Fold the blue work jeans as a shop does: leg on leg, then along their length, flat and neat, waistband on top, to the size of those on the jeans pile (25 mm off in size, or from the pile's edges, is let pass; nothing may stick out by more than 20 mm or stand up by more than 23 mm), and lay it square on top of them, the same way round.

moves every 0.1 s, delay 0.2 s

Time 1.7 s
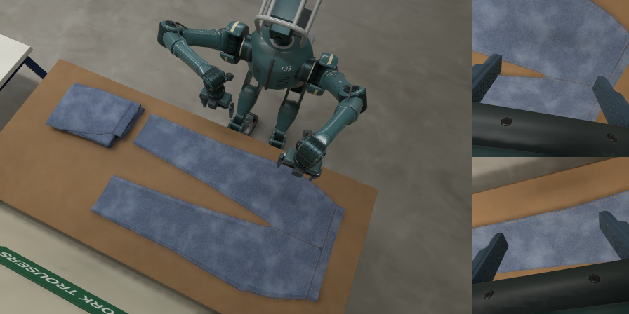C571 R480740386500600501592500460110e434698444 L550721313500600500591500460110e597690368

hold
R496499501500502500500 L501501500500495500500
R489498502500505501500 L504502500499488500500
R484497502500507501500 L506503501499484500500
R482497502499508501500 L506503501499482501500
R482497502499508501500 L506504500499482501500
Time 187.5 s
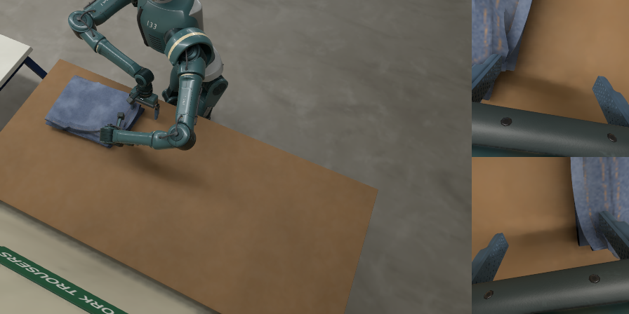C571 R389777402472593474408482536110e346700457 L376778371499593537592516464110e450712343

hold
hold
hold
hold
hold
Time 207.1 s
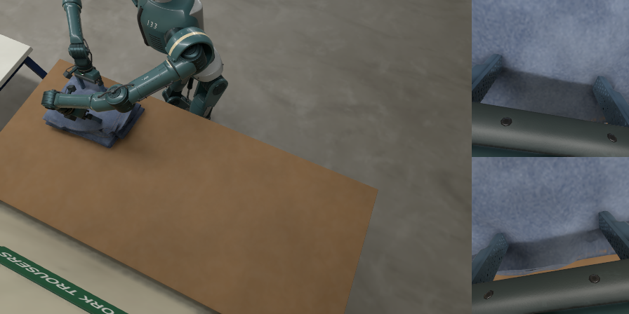C571 R322776430487594468408500538110e319707520 L325776395514597517592493461109e391709381

R496503501 L497503500
R496503501 L497503500
hold
hold
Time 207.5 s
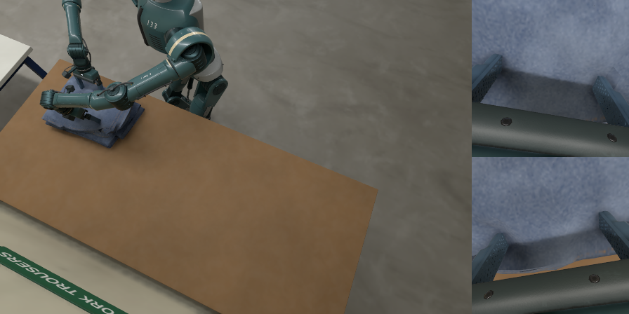C571 R321776430487594468408501539110e320707520 L324776395514597517592493461109e389709383

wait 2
R497501501 L498502500
R497498501 L498499500
R497494501 L499494500
R497489500 L499490500
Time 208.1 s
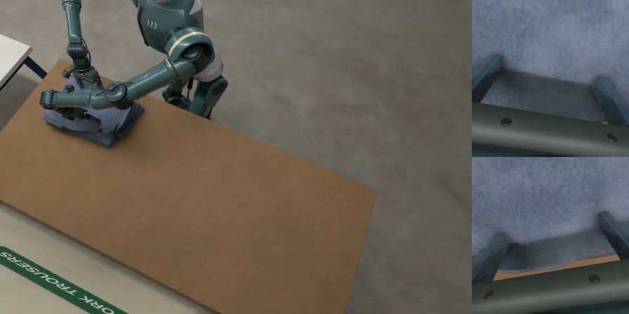C571 R321776430487594468408501539110e320706520 L323776395514597517592493461110e389709383

R498484500 L499486500
R500481500 L500483501
R501478500 L501479500
R501476498 L501477500
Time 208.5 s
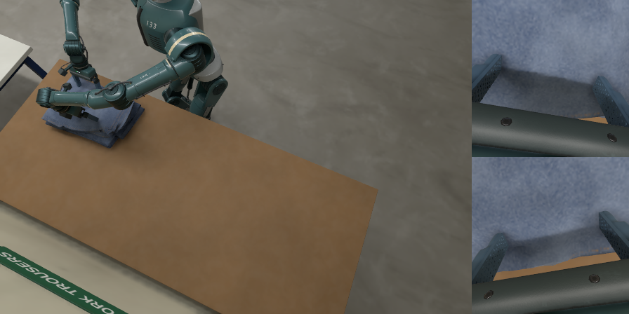C571 R320771431487594468408501539110e319705521 L323771396514598517592493461110e389707382

R501473499 L501475499
R501470499500501501500 L501472500500501500500
R502466498499500503500 L502468500503501501500
R503463496498499505500e501478498 L502464501507502502500
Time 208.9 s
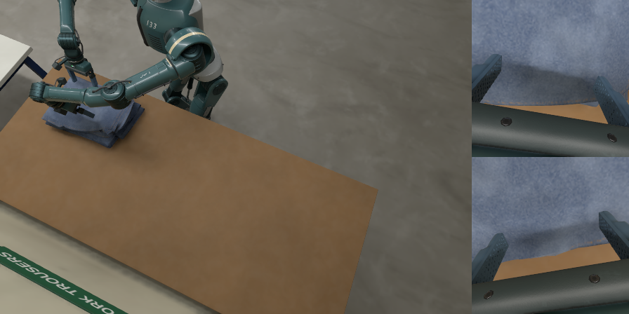C571 R320760430487594468408500539110e319700522 L323761395514598517592493461110e390702380

R504458494498499507500 L503460500510503503500
R507456492498499508500 L504458501511503504500
R509455490497498509500 L504456500511503504500
R511454489497498509500 L505456499512504504500
